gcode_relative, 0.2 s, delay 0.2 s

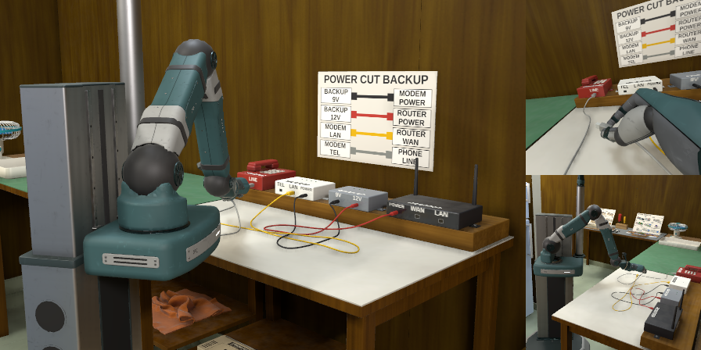R 17 639 73, -52 63 -58, 67 72 18, 0, tips 17 37 125, 16 59 126, 7 44 64. Base. Camera 543 -1065 453, -23 96 -17, 97 24 -1

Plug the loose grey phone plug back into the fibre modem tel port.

G91 G1 X5.7 Y7.2 Z0.2 A-1.4 B9.4 C-4.3 S0.0
